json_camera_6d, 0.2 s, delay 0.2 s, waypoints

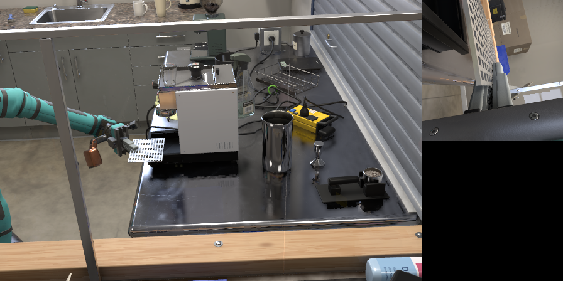R -272 31 1828, 63 35 -69, -3 -88 -47, 3. Base. Camera 959, -5 -88 -47
{"arm": {"position": [-0.272, 0.031, 1.828], "rotation": [0.775, -0.320, 0.545, -0.030, -0.880, -0.474], "gripper": 0.003}, "base": [0.000, 0.000, 0.000]}

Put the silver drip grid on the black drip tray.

{"arm": {"position": [-0.267, -0.009, 1.914], "rotation": [0.766, -0.318, 0.559, -0.022, -0.882, -0.471], "gripper": 0.000}, "base": [0.000, 0.000, 0.000]}
